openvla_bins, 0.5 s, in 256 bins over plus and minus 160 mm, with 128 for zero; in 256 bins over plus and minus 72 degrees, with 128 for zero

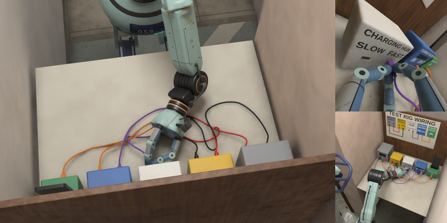R -45 136 1370, -44 88 -20, -90 -44 4, 3, tips 0 -8 144, 9 5 147, -11 1 146. Base. Camera 1328, -1 -45 -90

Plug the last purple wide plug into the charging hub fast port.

129 129 126 128 128 128 47 128 114 131 140 136 130 117 136 131 128 128 128
